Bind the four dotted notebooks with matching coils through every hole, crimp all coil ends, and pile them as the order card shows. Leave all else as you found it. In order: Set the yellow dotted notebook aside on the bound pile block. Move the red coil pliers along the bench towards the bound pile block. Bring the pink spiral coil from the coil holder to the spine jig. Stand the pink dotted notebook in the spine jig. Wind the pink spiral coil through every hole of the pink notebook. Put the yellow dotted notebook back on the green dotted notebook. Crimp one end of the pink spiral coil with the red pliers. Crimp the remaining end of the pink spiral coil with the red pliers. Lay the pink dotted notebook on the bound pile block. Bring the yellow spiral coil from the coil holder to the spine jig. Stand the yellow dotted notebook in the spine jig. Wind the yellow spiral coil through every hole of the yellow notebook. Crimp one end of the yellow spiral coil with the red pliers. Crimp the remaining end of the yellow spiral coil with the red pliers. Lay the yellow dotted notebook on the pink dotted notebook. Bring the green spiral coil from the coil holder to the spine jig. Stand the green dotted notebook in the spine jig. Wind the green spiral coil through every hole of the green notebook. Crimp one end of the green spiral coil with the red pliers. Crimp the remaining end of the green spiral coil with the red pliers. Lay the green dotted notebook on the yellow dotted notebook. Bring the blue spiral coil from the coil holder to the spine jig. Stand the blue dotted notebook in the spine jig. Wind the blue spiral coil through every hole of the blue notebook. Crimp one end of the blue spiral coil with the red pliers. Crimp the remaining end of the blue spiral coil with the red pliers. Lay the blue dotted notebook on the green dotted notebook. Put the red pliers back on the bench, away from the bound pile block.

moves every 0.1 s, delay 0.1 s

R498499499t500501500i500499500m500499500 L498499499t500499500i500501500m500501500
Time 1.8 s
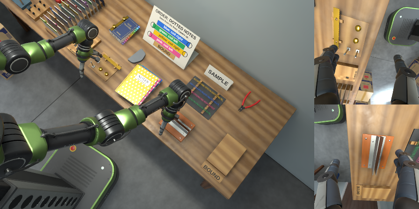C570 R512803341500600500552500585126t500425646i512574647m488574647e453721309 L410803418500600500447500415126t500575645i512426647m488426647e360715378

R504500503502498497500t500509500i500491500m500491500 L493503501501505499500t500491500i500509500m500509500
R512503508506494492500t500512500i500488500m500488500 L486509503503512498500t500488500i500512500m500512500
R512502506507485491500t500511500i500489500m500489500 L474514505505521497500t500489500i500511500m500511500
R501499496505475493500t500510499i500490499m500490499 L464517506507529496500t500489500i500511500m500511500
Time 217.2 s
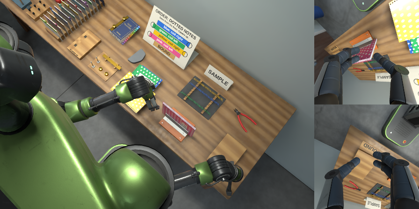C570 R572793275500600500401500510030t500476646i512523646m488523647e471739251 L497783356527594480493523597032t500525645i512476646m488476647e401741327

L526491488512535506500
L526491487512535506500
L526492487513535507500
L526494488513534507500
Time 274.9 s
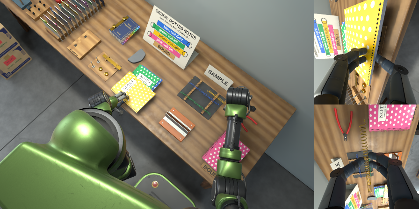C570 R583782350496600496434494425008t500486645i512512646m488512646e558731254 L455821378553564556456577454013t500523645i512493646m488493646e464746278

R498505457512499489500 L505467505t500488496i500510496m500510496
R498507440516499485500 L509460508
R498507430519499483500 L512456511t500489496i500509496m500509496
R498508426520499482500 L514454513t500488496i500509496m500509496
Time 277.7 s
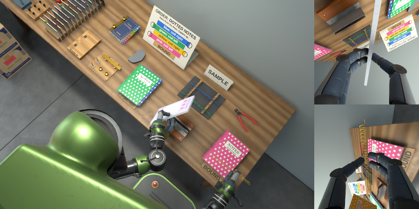C570 R582791277552559562464581453008t500486645i512512646m488512646e552733157 L513778332540563566463445575002t500517643i512498645m488498646e416731267

L508512456516528522500
L507514456516528522500
L507515456516529522500
L507517457515529521500
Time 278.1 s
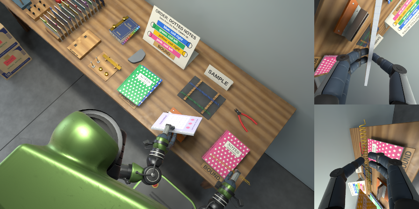C570 R582791277552559562464581453008t500486645i512512646m488512646e552733157 L516782318545562564504427568002t500517643i512498645m488498646e413729290

L507517459514528519500
L505515465512524517500
L503511473509519513500
L502506484
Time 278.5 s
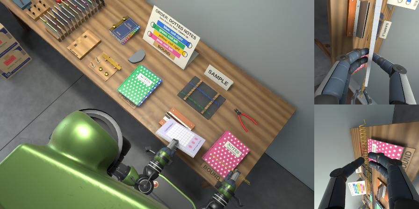C570 R582791277552559562464581453008t500486645i512512646m488512646e553733157 L518787305550563560537422551002t500517643i512498645m488498646e421728307

L500503492502505503500
hold
hold
L500499500
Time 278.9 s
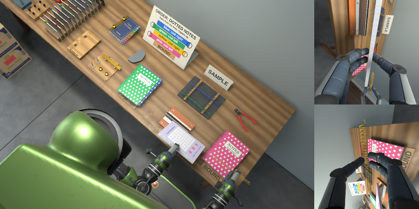C570 R582791277552559562464581453008t500486645i512512646m488512646e553733157 L518788304551563558541422548002t500517643i512498645m488498646e422728310

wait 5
R500500500
hold
Li500515492m500516490
hold
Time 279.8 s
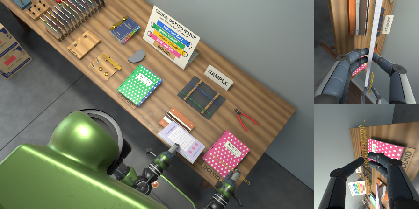C570 R582791277552559562464581453008t500486645i512512646m488512646e552733158 L519788304551563558541422548002t500517643i512498645m488498646e422728310

hold
B501502500
B506512500
B513527500
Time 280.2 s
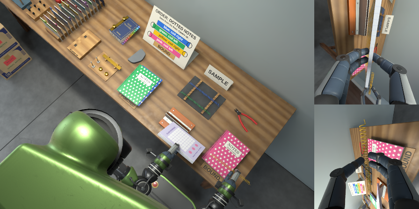C570 R582791277552559562464581453008t500486645i512512646m488512646e552733159 L518788304551563558541422548002t500518643i512498645m488498645e421728311

B520540500
B523546499
B522545499
B518536500
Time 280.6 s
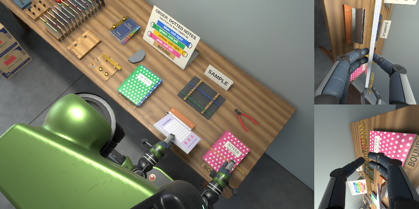C570 R575791294552559562464581453008t500486645i512512646m488512646e544733177 L511788321551563558541422548002t500518643i512498645m488498645e413728329

B510521500
Lt500481492m500515492
hold
hold
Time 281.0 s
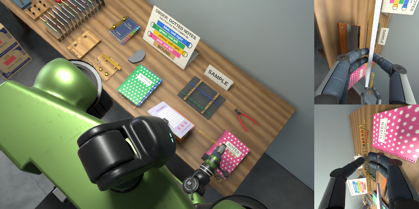C570 R571791303552559562464581453008t500486645i512512646m488512646e541733182 L508788330551563558541423548002t500518644i512498645m488498645e412729335

hold
L496501505500500500500
hold
L498501504
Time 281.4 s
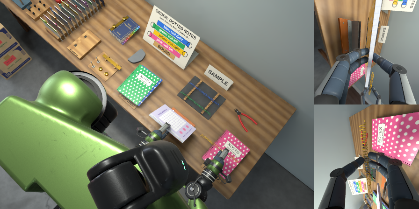C570 R572791301552559562464581454008t500486645i512512646m488512646e542733182 L508788327551563558541422548002t500517644i512498645m488498645e411728334

hold
hold
hold
hold
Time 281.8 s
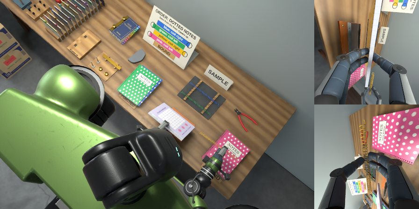C570 R572791302552559562464581453008t500486645i512512646m488512646e542733182 L508788328551563558541422548002t500517644i512498645m488498645e411728334

hold
L500506497497501503500
L502511494494502506500
L503514493493502507500
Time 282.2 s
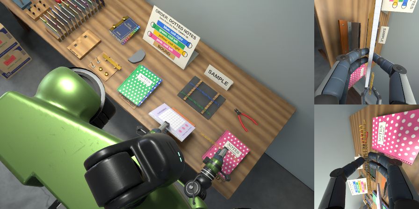C570 R572791302552559562464581453008t500486645i512512646m488512646e542733182 L508789328550565557543424548002t500517644i512498645m488498645e411728334

L503513496495501506500
L502508499493500507500
L502503501491500509500
L505495505487500511500
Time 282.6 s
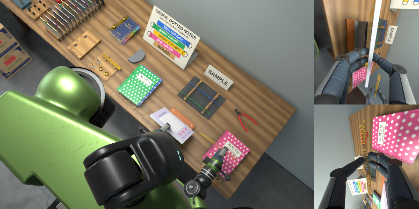C570 R572791302552559562464581453008t500486645i512512646m488512646e542733182 L509794326545573551550432554002t500518644i512498645m488498645e407728328

L508490509486500513500
L511487512486500513500
L513487514486500513500
L515488515486500512500
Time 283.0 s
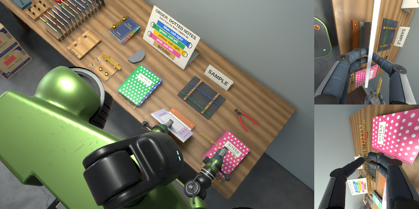C570 R572791301552559562464581453008t500486645i512512646m488512646e542733182 L511791329533586539558449564002t500517643i512498645m488498645e401729307

L516489517486500512500
L518492519485500513500
L519494521485501514500
L519497520484501514500
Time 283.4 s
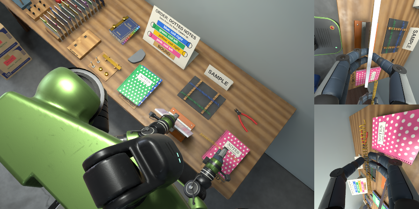C570 R572791301552559562464581453008t500486645i512512646m488512646e542733182 L516788334519595523564470571002t500517643i512498645m488498645e412735291

L519500520485501514500
L518505519486501513500
L516507517488501511500
L510506512492501507500
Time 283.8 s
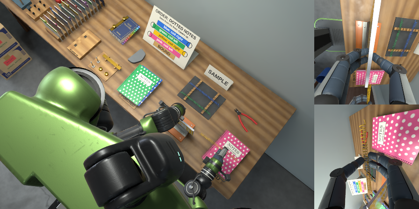C570 R572791301552559562464581453008t500486645i512512646m488512646e542733182 L522789340504600506567493574002t500517643i512498645m488498645e431742290

hold
hold
L499499499500500500500
hold
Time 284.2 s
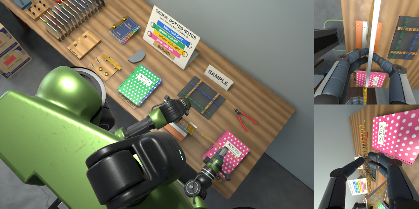C570 R572791302552559562464581453008t500486645i512512646m488512646e542733182 L524790343500600501568500573002t500517643i512498645m488498645e435743291

hold
hold
hold
hold
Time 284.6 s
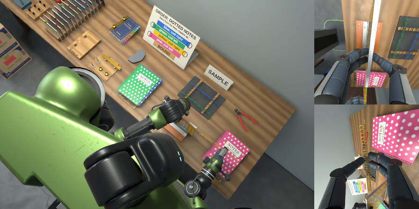C570 R572791302552559562464581453008t500486645i512512646m488512646e542733182 L524790342500600501568500574002t500517643i512498645m488498645e435743291

L499499501m500514493
hold
hold
hold
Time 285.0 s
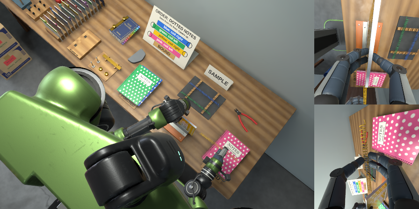C570 R572791301552559562464581453008t500486645i512512646m488512646e542733182 L523790343500600501568500574003t500517643i512498645m488498645e435743291

R496500500 L500507500
R493500501500501500500 L500513499
R491500501i500496499m500495499 L500516499
R491500501500502500500 L500513499
L500510499
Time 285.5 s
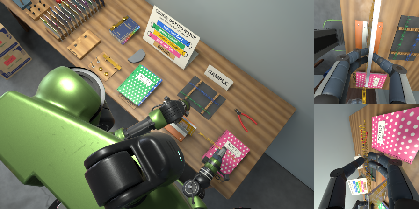C570 R570791302552559562463581454008t500486645i512512647m488512646e546733183 L524794342499600501568500574003t500517643i512498645m488498645e435743291

R496500500 L499508499
Rt500505498i500496499m500496498 L499506499
Ri500497499
Rt500504498
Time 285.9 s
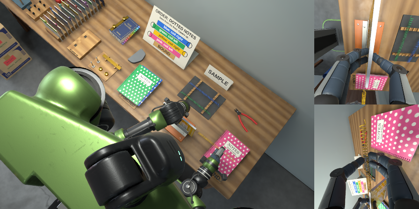C570 R569791302553559561463581454008t500487645i512512647m488512646e547734184 L524796342500600501568500574002t500517643i512498645m488498645e435743291

hold
hold
Rt500506498i500496498m500495498
Rt500507498i500495498 L499502500500500501500
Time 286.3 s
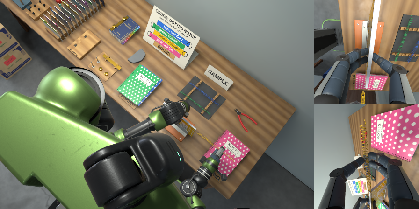C570 R569791302553559561463581454008t500486645i512512647m488512646e547734184 L524796342500600501568499574002t500517643i512498645m488498645e435743291

Rm500494498
Ri500495498
hold
hold
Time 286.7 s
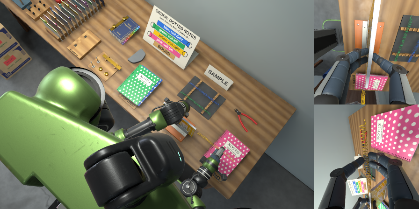C570 R569791302553559561463581454008t500487645i512512647m488512646e547734184 L524796342499600501568500574002t500517643i512498645m488498645e435743291

hold
Rt500506498i500496499m500495498
R499500501
Rt500505498
hold
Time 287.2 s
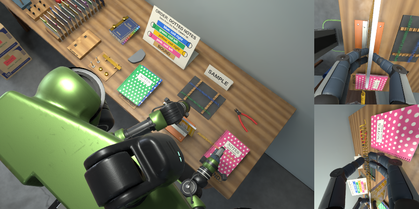C570 R569791302553559561463581454008t500487645i512512647m488512646e547734184 L524796342499600501568500574002t500517643i512498645m488498645e435743291

hold
hold
R498499502499501499500
R496499504499501498500
R495500505498501498500
